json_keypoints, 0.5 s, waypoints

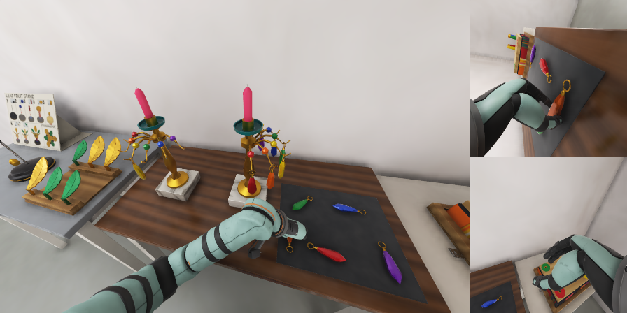R 410 -401 480, 45 35 -82, 62 -78 0, 36, tips 12 15 105, 18 63 106, 4 64 106. L 472 -51 14, 48 1 -88, -2 100 0, 10, tips 13 -22 104, 13 -52 105, 6 -36 56. Base. Head 15 25. Camera 217 23 505, 73 24 -63, 26 -96 -7
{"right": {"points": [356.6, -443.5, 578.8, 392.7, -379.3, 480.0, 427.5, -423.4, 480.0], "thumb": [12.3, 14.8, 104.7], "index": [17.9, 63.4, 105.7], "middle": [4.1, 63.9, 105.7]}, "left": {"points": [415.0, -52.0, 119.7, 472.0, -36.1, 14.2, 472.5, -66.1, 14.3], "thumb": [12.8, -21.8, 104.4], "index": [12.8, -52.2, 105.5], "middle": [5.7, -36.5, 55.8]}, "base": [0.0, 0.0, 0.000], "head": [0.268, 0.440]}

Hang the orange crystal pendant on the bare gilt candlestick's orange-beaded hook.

{"right": {"points": [355.8, -444.1, 578.5, 392.6, -379.6, 480.1, 427.4, -423.7, 480.2], "thumb": [12.4, 14.8, 104.7]}, "left": {"points": [421.9, 22.9, 162.6, 451.7, 27.3, 46.1, 456.8, 8.1, 48.3], "thumb": [13.2, -30.9, 102.4], "index": [14.3, -43.5, 103.1], "middle": [5.7, -37.6, 53.6]}, "base": [0.0, 0.1, 0.000], "head": [0.266, 0.443]}
